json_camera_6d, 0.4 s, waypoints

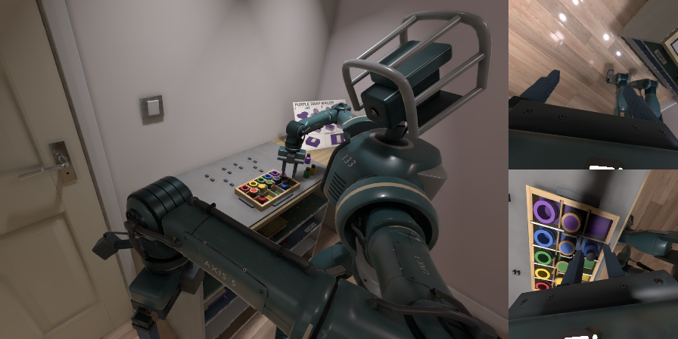R 150 21 1071, -7 86 51, 97 18 -18, 34. L -126 224 398, -8 86 51, 28 -47 84, 110. Base. Camera 650, 8 -86 -51
{"right": {"position": [0.150, 0.021, 1.071], "rotation": [0.250, -0.476, 0.843, 0.966, 0.183, -0.183], "gripper": 0.034}, "left": {"position": [-0.126, 0.224, 0.398], "rotation": [-0.958, -0.205, 0.200, 0.276, -0.473, 0.837], "gripper": 0.110}, "base": [0.000, 0.000, 0.000]}

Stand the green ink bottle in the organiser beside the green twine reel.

{"right": {"position": [0.258, -0.029, 1.175], "rotation": [0.267, -0.472, 0.840, 0.961, 0.201, -0.193], "gripper": 0.034}, "left": {"position": [-0.126, 0.223, 0.398], "rotation": [-0.958, -0.206, 0.200, 0.276, -0.473, 0.837], "gripper": 0.110}, "base": [0.000, 0.000, 0.000]}
